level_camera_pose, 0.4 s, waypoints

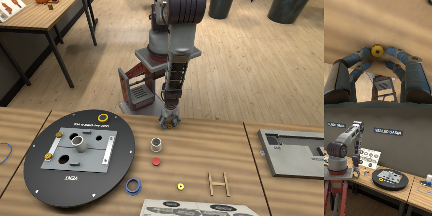R 63 821 603, 0 100 0, -96 0 -26, 35, tips 18 -25 146, 18 26 146, -18 25 147, -18 -26 146. Base. Camera 836, 2 75 66, 100 -3 0
R516705401500600500404500474035t500500500i500500500m500500500r500500500 B500500500

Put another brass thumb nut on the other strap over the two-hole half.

R516705401500600500404500474020t500508500i500492500m500492500r500508500
